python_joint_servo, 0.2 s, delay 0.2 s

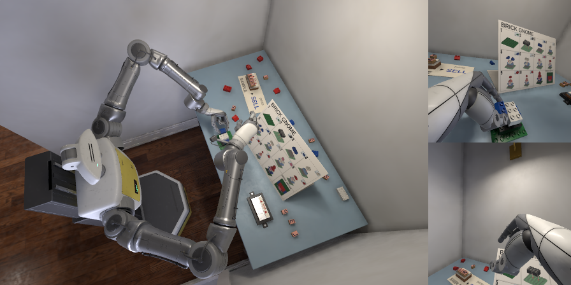R joints 101 60 -75 97 -128 24 -85, 707 24 1113, 33 75 -57, 82 6 56, 27, tips 14 21 135, 16 81 136, 7 47 80, -11 44 71. L joints 109 67 -120 107 -135 5 -52, 637 130 845, 2 -73 -69, -100 -3 1, 15, tips 15 -28 134, 17 -70 135, 7 -48 68, -11 -46 60. Torso joints 525. Base. Camera 463 -411 1959, 8 40 -91, 95 -32 -5
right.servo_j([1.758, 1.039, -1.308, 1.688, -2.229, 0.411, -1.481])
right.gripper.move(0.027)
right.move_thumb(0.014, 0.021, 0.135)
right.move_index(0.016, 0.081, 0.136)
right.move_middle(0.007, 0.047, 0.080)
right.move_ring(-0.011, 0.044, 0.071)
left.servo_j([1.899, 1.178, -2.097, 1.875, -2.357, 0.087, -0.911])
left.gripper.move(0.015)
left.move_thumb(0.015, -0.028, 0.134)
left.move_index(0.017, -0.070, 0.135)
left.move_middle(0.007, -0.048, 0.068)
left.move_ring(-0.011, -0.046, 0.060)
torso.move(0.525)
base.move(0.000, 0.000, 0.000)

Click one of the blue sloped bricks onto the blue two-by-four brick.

right.move_thumb(0.014, 0.021, 0.134)
right.move_index(0.017, 0.080, 0.135)
right.move_middle(0.006, 0.047, 0.080)
left.servo_j([1.864, 1.173, -2.065, 1.868, -2.365, 0.100, -0.916])
left.gripper.move(0.000)
left.move_thumb(0.015, -0.046, 0.129)
left.move_index(0.020, -0.051, 0.129)
